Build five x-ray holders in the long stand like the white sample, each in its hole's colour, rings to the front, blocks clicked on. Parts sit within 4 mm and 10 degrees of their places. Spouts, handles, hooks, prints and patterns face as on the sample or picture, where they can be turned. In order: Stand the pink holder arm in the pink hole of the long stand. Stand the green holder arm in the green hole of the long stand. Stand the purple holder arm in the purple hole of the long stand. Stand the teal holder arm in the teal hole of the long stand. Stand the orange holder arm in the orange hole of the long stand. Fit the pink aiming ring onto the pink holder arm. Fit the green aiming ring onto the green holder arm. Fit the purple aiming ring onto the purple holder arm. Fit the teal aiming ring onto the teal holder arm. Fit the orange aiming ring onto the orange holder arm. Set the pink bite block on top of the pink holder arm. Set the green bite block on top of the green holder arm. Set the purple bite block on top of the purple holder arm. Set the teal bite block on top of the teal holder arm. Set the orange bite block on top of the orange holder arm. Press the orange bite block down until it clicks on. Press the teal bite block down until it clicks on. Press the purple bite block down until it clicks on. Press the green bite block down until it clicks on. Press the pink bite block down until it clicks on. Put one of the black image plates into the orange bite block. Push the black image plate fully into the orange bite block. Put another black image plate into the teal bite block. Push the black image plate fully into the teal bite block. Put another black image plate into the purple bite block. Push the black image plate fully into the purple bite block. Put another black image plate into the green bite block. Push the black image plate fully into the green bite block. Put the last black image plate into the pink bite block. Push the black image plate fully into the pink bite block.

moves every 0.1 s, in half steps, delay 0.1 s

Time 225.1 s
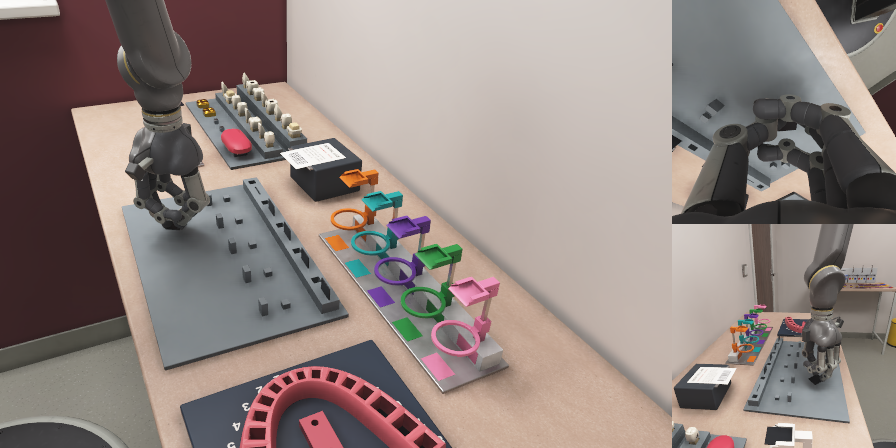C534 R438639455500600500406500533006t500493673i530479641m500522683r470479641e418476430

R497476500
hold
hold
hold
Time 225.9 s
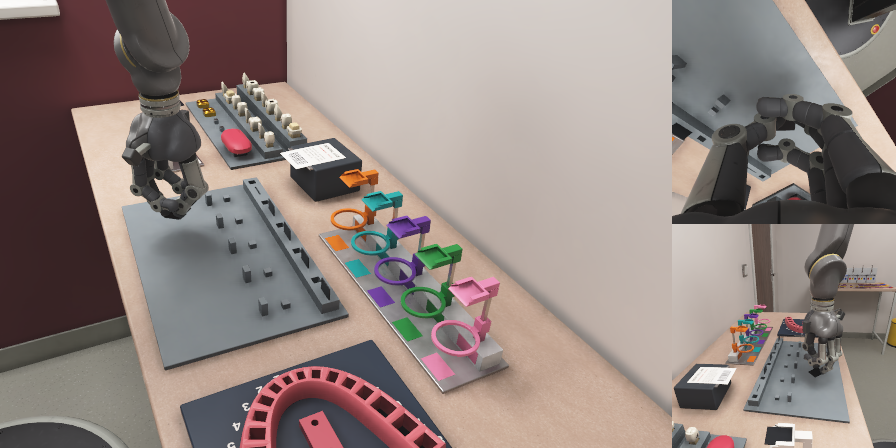C534 R437633455500600500406500533007t500488676i530483649m500518680r470479641e416472427

Rt500494501i500518512m500492496
Rt500504498i500519511m500495497
Rt500509497i500520510
Rt500510497i500521509
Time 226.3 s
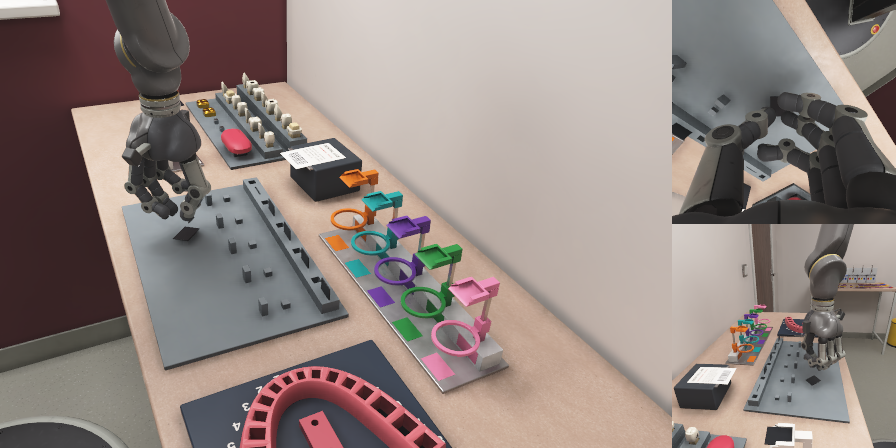C534 R438633455500600500406500533005t500477679i530504664m500505675r470479641e416472427

Ri500522508
Ri500523506
Ri500523504
Ri500521503
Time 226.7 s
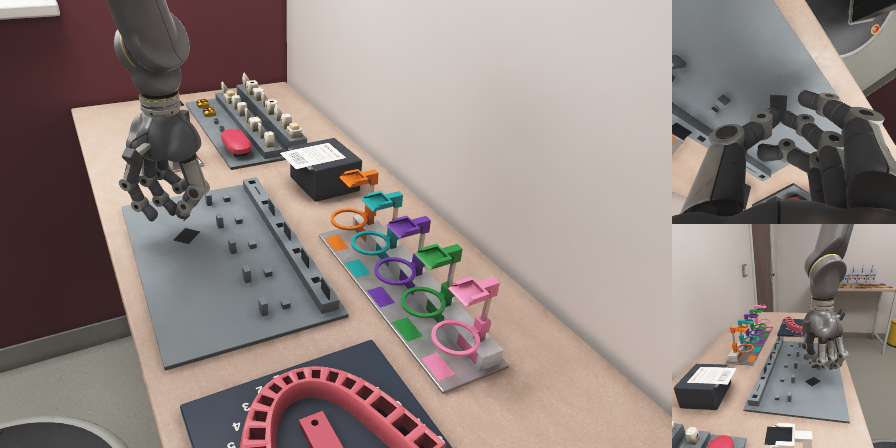C534 R438633455500600500406500533000t500484677i530530675m500505675r470479641e416472427

Rt500491499i500502502m500511502
Rm500515502
Rm500516502
Rm500512502
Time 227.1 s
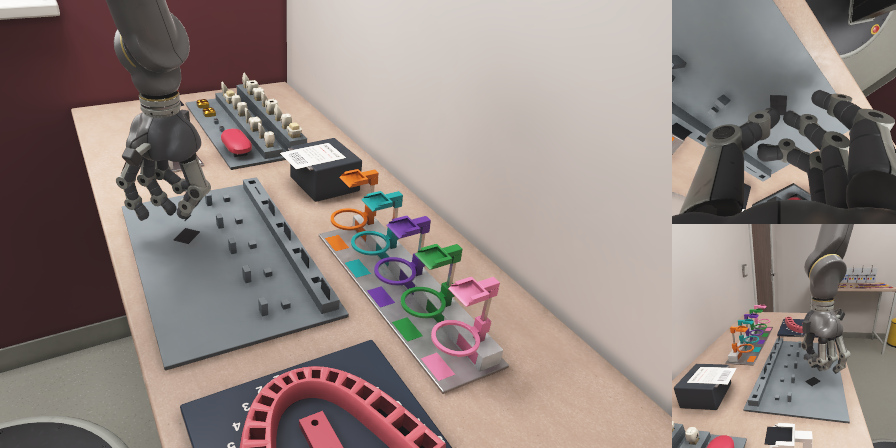C534 R438633455500600500406500533009t500480676i530542678m500512676r470479641e416472427

hold
hold
hold
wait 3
R510500493500498500500
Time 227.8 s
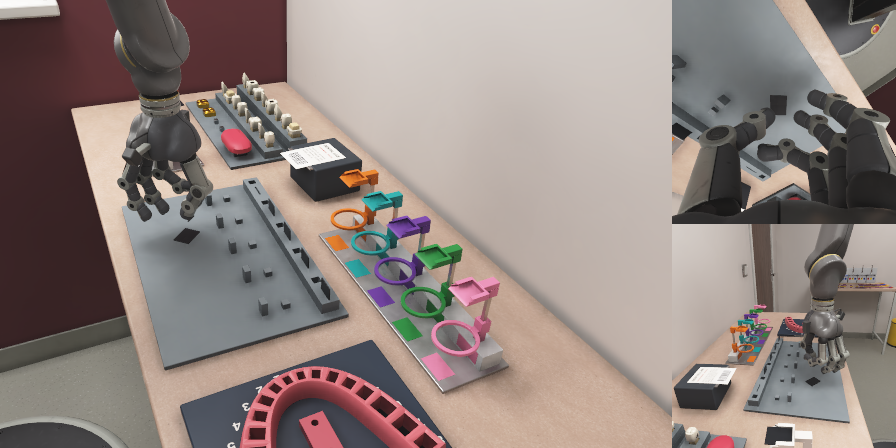C534 R438633455500600500406500533025t500476676i530539678m500524678r470479641e416472427

R516500488500496500500
R511500492
hold
R500500500
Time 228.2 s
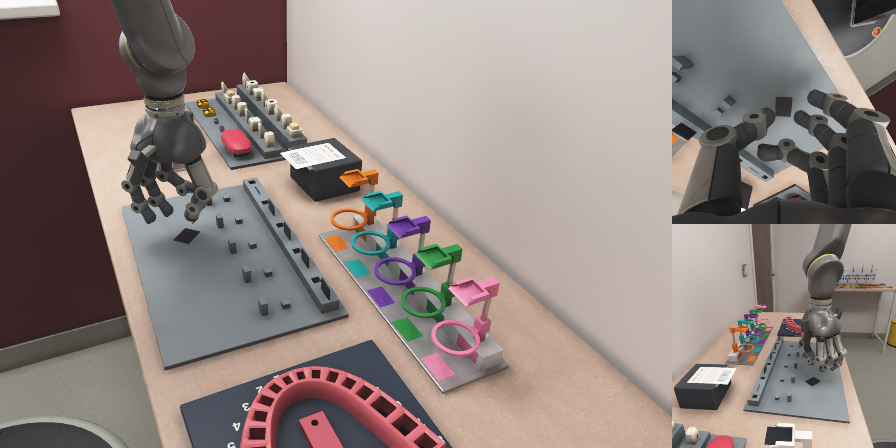C534 R440633453500600500405500531025t500476676i530539678m500524678r470479641e417472425

hold
Ri500490500
Ri500483499
Ri500477494
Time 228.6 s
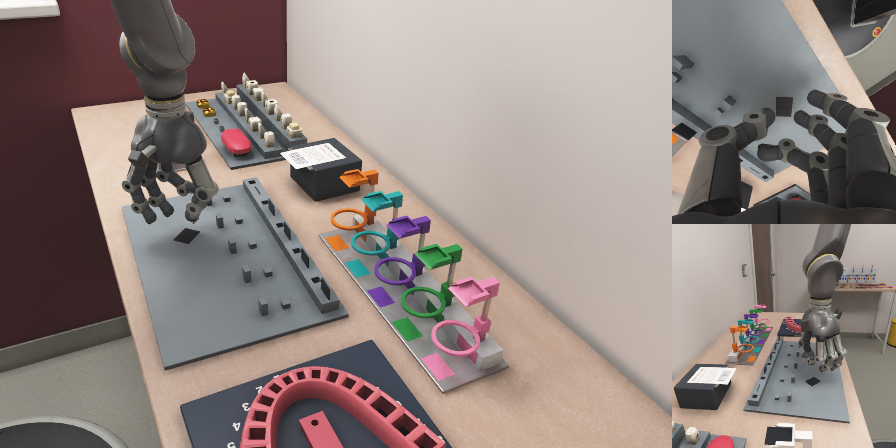C534 R440633453500600500405500531025t500476676i530537678m500524678r470479641e417472425

Ri500477493
Ri500478491
Ri500479490
Ri500480488
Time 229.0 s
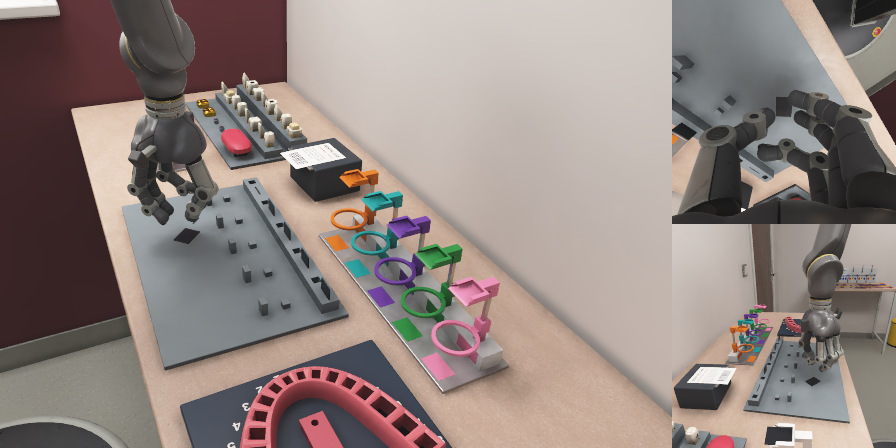C534 R440633453500600500405500531025t500476676i530511672m500524678r470479641e417472425

Ri500481487
Ri500483487
Ri500488488
Ri500493490
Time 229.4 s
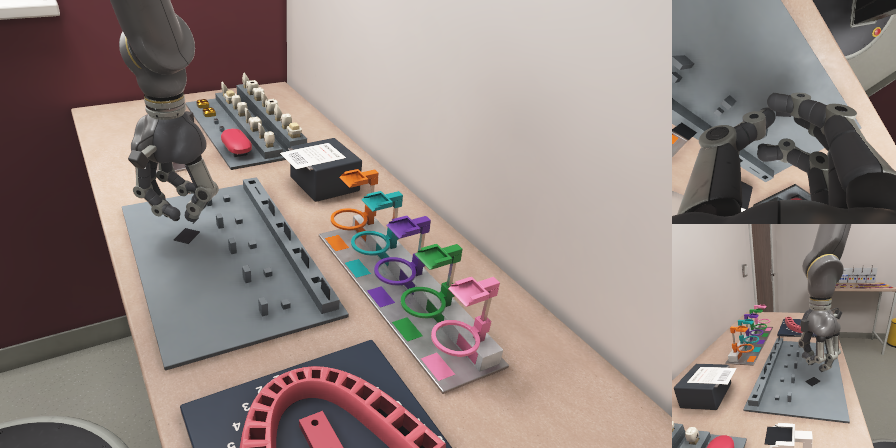C534 R440633453500600500405500531025t500476676i530487657m500524678r470479641e417472425

Ri500496492
Ri500497492
R500502500i500498493
R500520500501500502500
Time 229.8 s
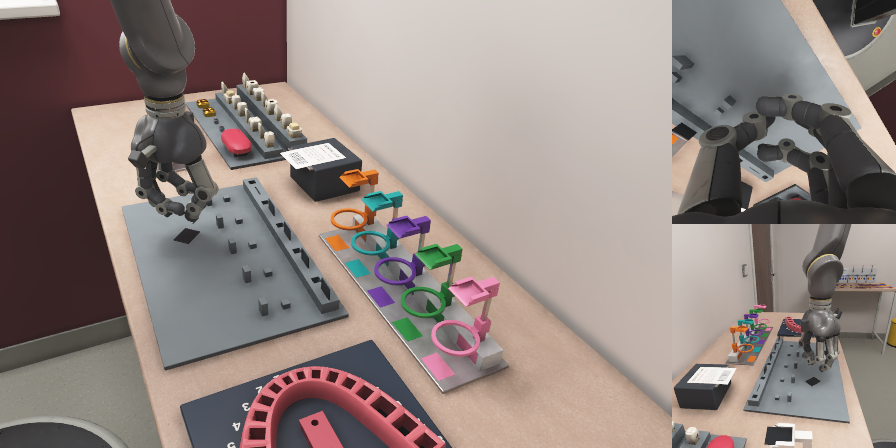C534 R440633453500600500405500531025t500476676i530480646m500524678r470479641e417472425

R500538500501500504500
R502544499
R502540499
R497528500
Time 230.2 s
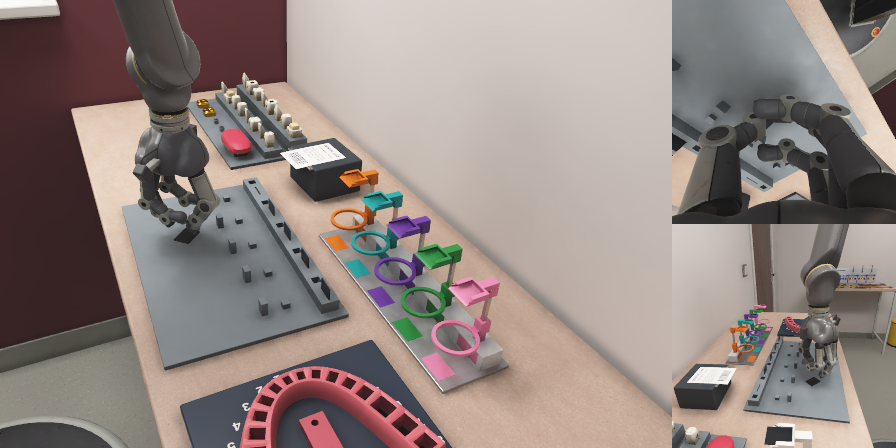C534 R440640453498600500405498531025t500476676i530479641m500524678r470479641e422478426

R498516501
R502508499
R502506499
Rt500499500
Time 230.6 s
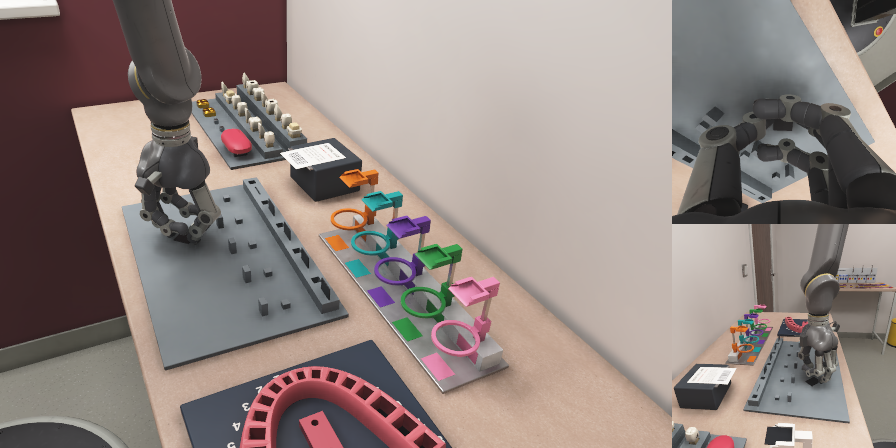C534 R440645453498600500405498531025t500476676i530479641m500524678r470479641e424481429

R498502501
Rt500497501
hold
Rt500498501m500489500
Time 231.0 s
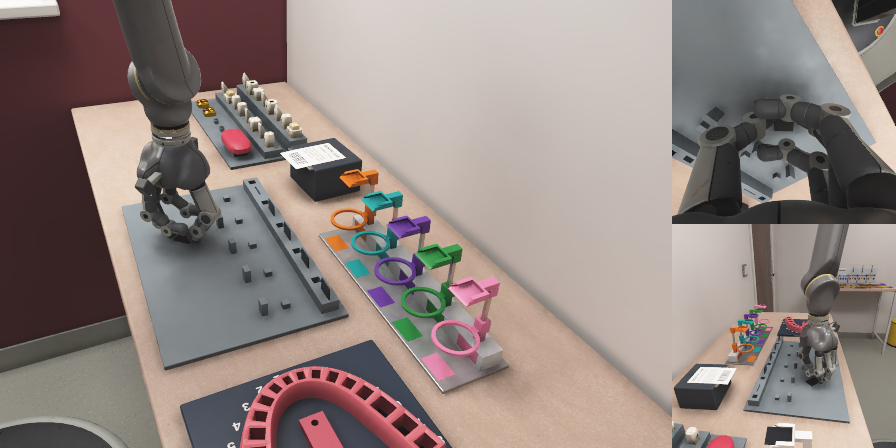C534 R440645453498600500405498531025t500476675i530479641m500524678r470479641e424481429

Rt500515500m500487500
Rt500517500
hold
hold
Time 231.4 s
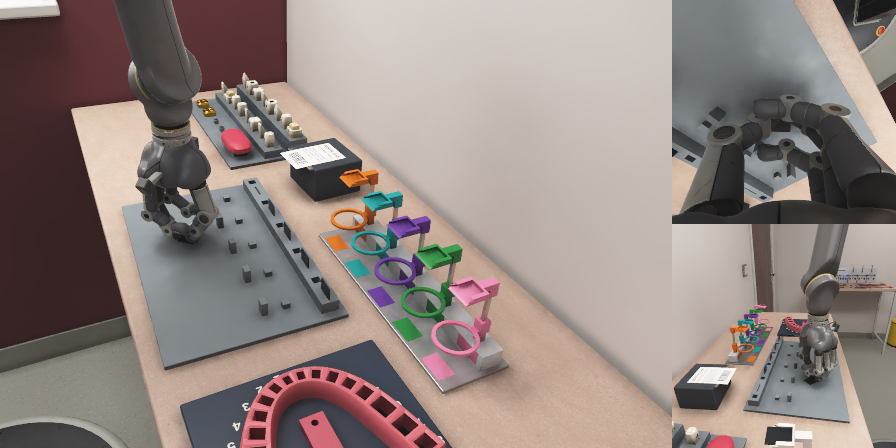C534 R441645453499600500405499532007t500483677i530479641m500514679r470479641e424481429

Rm500493498
Rm500489496
Rm500485494
Rm500481492
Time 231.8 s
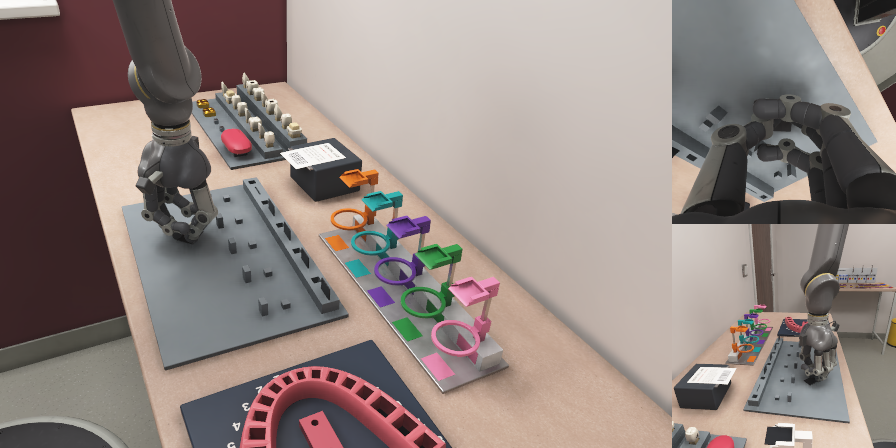C534 R441644453499600500405499531007t500485678i530479641m500515680r470479641e423481430

Rm500478490
Rm500478490
Rm500478489
Rm500478489
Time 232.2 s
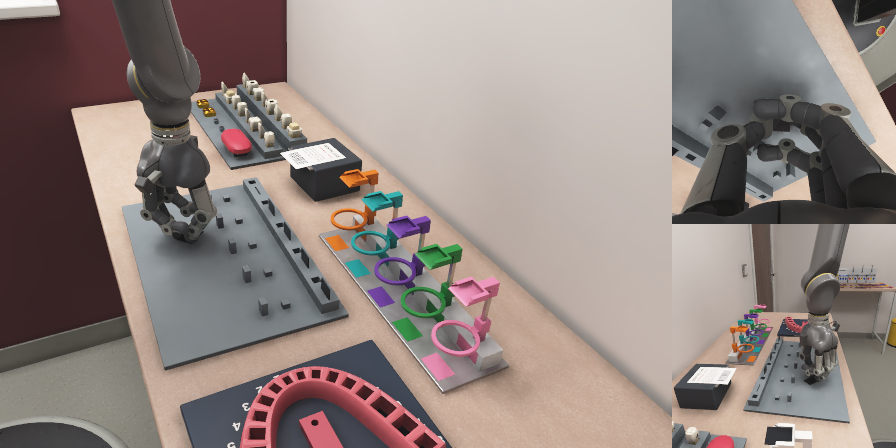C534 R440644453499600500405499531006t500483679i530479641m500513679r470479641e423481430

hold
R497504500m500478489
R497498500
R500492500
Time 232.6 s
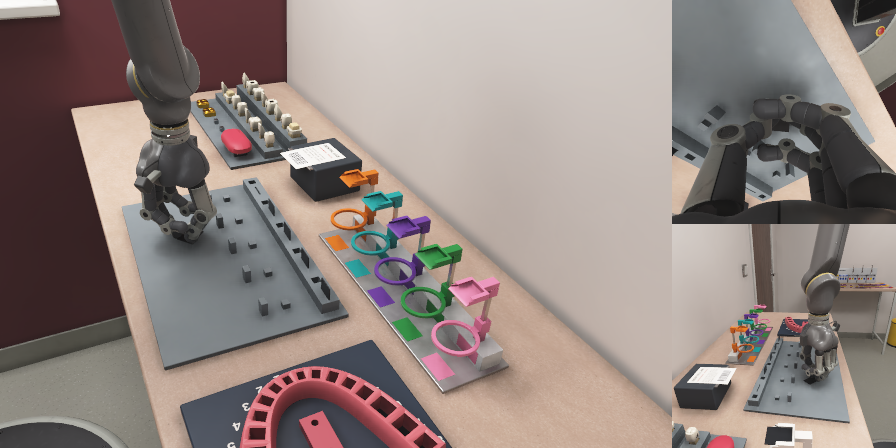C534 R440644453499600500405499531006t500482679i530479641m500512678r470479641e423481430

R500484500
R500474500
R499468498
R500462500
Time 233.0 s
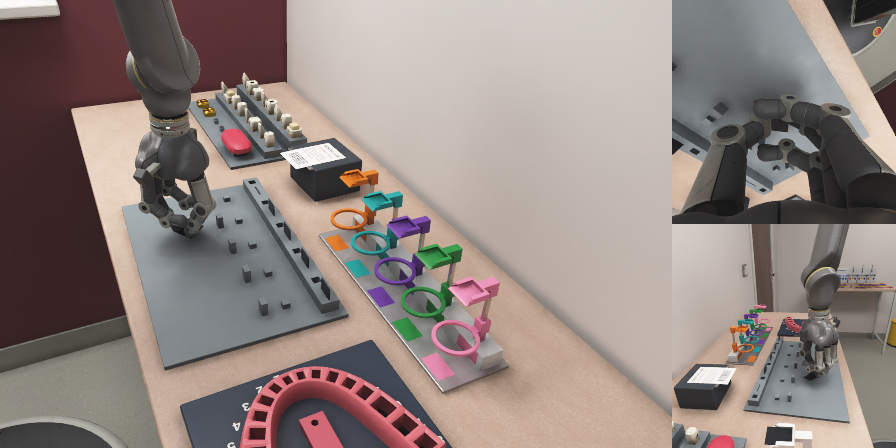C534 R440640453498600500405498531006t500481680i530479641m500511678r470479641e422478427

R500462500
R500476500
hold
R500500500
